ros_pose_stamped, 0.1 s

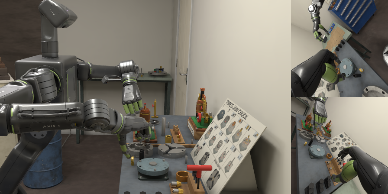R 363 -336 201, 28 31 -91, 61 68 41, 66, tips 15 6 124, 24 87 125, 7 87 125, -10 40 66, -21 39 59. L 346 -31 195, 26 -3 -97, 9 100 0, 22, tips 15 -21 124, 15 -73 125, 7 -43 74, -10 -40 66, -21 -39 59. Base. Camera 354 -1243 546, 3 98 -21, 100 -3 3
right_pose: {position: {x: 0.3628, y: -0.3358, z: 0.2010}, orientation: {x: 0.350, y: 0.913, z: 0.197, w: 0.076}}
right_gripper: {position: 0.0663}
right_thumb: {thumb_x: 0.0150, thumb_y: 0.0059, thumb_z: 0.1243}
right_index: {index_x: 0.0240, index_y: 0.0871, index_z: 0.1252}
right_middle: {middle_x: 0.0068, middle_y: 0.0873, middle_z: 0.1250}
right_ring: {ring_x: -0.0099, ring_y: 0.0404, ring_z: 0.0656}
right_little: {little_x: -0.0212, little_y: 0.0393, little_z: 0.0595}
left_pose: {position: {x: 0.3461, y: -0.0305, z: 0.1947}, orientation: {x: 0.046, y: 0.991, z: -0.007, w: 0.129}}
left_gripper: {position: 0.0225}
left_thumb: {thumb_x: 0.0147, thumb_y: -0.0207, thumb_z: 0.1239}
left_index: {index_x: 0.0152, index_y: -0.0730, index_z: 0.1252}
left_middle: {middle_x: 0.0066, middle_y: -0.0434, middle_z: 0.0739}
left_ring: {ring_x: -0.0101, ring_y: -0.0401, ring_z: 0.0658}
left_little: {little_x: -0.0212, little_y: -0.0390, little_z: 0.0592}
base: {forward: 0.0000, left: 0.0000, turn_left: 0.000}

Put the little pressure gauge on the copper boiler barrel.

right_pose: {position: {x: 0.3628, y: -0.3361, z: 0.2008}, orientation: {x: 0.350, y: 0.913, z: 0.196, w: 0.076}}
right_gripper: {position: 0.0662}
right_thumb: {thumb_x: 0.0150, thumb_y: 0.0062, thumb_z: 0.1243}
right_index: {index_x: 0.0240, index_y: 0.0879, index_z: 0.1251}
right_middle: {middle_x: 0.0068, middle_y: 0.0875, middle_z: 0.1251}
right_ring: {ring_x: -0.0100, ring_y: 0.0404, ring_z: 0.0658}
right_little: {little_x: -0.0216, little_y: 0.0392, little_z: 0.0589}
left_pose: {position: {x: 0.3461, y: -0.0298, z: 0.1487}, orientation: {x: 0.046, y: 0.991, z: -0.007, w: 0.129}}
left_gripper: {position: 0.0229}
left_thumb: {thumb_x: 0.0148, thumb_y: -0.0206, thumb_z: 0.1240}
left_index: {index_x: 0.0152, index_y: -0.0737, index_z: 0.1252}
left_ring: {ring_x: -0.0102, ring_y: -0.0401, ring_z: 0.0659}
left_little: {little_x: -0.0209, little_y: -0.0390, little_z: 0.0592}
base: {forward: 0.0000, left: 0.0002, turn_left: 0.000}
